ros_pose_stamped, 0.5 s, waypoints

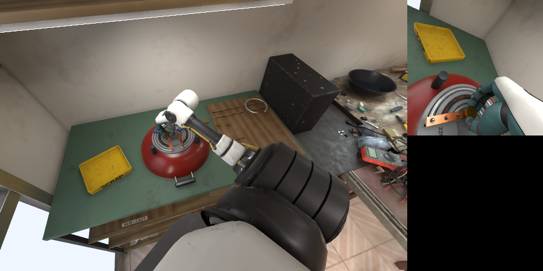R 476 -344 143, 0 -1 -100, 94 35 0, 16, tips 15 31 124, 24 62 126, 6 61 124, -10 43 56, -22 41 51. Base. Head -51 51. Camera 39 -66 732, 40 -49 -78, -78 -63 0
pose: {position: {x: 0.4758, y: -0.3436, z: 0.1431}, orientation: {x: 0.572, y: 0.820, z: -0.004, w: 0.005}}
gripper: {position: 0.0161}
thumb: {thumb_x: 0.0148, thumb_y: 0.0306, thumb_z: 0.1239}
index: {index_x: 0.0243, index_y: 0.0623, index_z: 0.1257}
middle: {middle_x: 0.0062, middle_y: 0.0612, middle_z: 0.1245}
ring: {ring_x: -0.0101, ring_y: 0.0427, ring_z: 0.0559}
little: {little_x: -0.0218, little_y: 0.0414, little_z: 0.0512}
base: {forward: 0.0000, left: 0.0000, turn_left: 0.000}
head: {pan: -0.890, tilt: 0.888}

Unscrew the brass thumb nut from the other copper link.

pose: {position: {x: 0.4762, y: -0.3429, z: 0.1433}, orientation: {x: 0.098, y: 0.995, z: 0.000, w: 0.000}}
gripper: {position: 0.0012}
thumb: {thumb_x: 0.0166, thumb_y: 0.0457, thumb_z: 0.1191}
index: {index_x: 0.0219, index_y: 0.0532, index_z: 0.1221}
middle: {middle_x: 0.0060, middle_y: 0.0554, middle_z: 0.1221}
ring: {ring_x: -0.0102, ring_y: 0.0433, ring_z: 0.0556}
little: {little_x: -0.0214, little_y: 0.0413, little_z: 0.0512}
base: {forward: -0.0001, left: 0.0001, turn_left: 0.000}
